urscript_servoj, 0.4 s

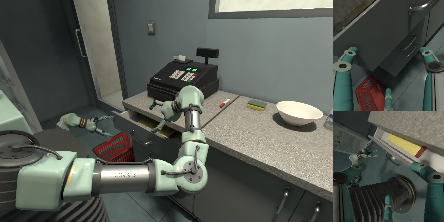R joints 67 40 -48 88 136 -98 163, 546 -123 958, 1 74 -67, 0 -67 -74, 110, tips 0 -63 146, 55 32 147, -55 31 147. L joints -1 21 14 112 -147 74 -141, 507 299 737, 77 -39 -51, -43 -90 3, 142, tips 0 82 147, 70 -40 147, -71 -41 147. Torso joints 283. Camera 68 -603 1372, 65 58 -48, 66 -75 -3
servoj([1.1712, 0.6943, -0.8444, 1.5389, 2.3741, -1.7133, 2.8518]) # right
rq_move(57) # right
set_thumb([0.000, -0.063, 0.146]) # right
set_index([0.055, 0.032, 0.147]) # right
set_middle([-0.055, 0.031, 0.147]) # right
servoj([-0.0251, 0.3710, 0.2504, 1.9578, -2.5638, 1.2830, -2.4618]) # left
rq_move(0) # left
set_thumb([0.000, 0.082, 0.147]) # left
set_index([0.070, -0.040, 0.147]) # left
set_middle([-0.071, -0.041, 0.147]) # left
set_torso([0.283])

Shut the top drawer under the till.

servoj([1.1726, 0.6954, -0.8443, 1.5412, 2.3756, -1.7135, 2.8534]) # right
set_index([0.055, 0.032, 0.146]) # right
set_middle([-0.055, 0.032, 0.146]) # right
servoj([0.2494, 0.4002, 0.0960, 1.6379, -2.5396, 1.1867, -2.4604]) # left
set_index([0.073, -0.043, 0.146]) # left
